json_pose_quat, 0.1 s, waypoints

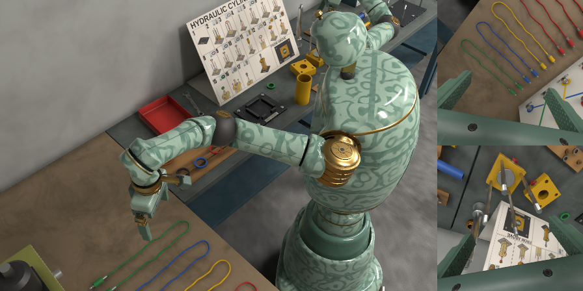R 192 -697 222, 31 7 -95, -20 98 1, 110. L 478 496 348, 0 0 -100, 0 100 0, 110. Base. Camera 135 1055 1271, 20 -65 -73, -97 -26 -4
{"right": {"position": [0.192, -0.697, 0.222], "rotation": [0.161, -0.099, 0.982, 0.021], "gripper": 0.110}, "left": {"position": [0.478, 0.496, 0.348], "rotation": [0.002, 0.000, -1.000, 0.000], "gripper": 0.110}, "base": [0.000, 0.000, 0.000]}

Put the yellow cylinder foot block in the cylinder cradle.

{"right": {"position": [0.188, -0.693, 0.197], "rotation": [0.161, -0.107, 0.981, 0.019]}, "left": {"position": [0.478, 0.495, 0.348], "rotation": [0.000, 0.000, -1.000, 0.000]}}
